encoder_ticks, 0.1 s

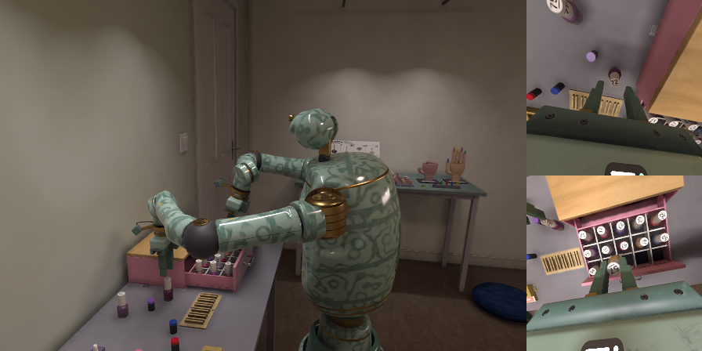R joints 105 17 -86 120 118 -119 -39, 426 -15 191, 32 0 -95, 1 -100 0, 20. L joints 95 31 -85 83 120 -110 -92, 573 171 110, 0 0 -100, 1 -100 0, 37. Torso joints 252. Base. Camera 97 1113 661, 17 -96 -23, -98 -18 1
3246,2236,1071,3409,3390,694,1610,20,3127,2403,1076,2994,3413,792,1003,37,252,0,0,2048

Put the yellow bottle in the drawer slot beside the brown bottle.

3220,2192,1038,3418,3344,711,1657,0,3127,2403,1076,2994,3412,792,1004,37,252,0,0,2048
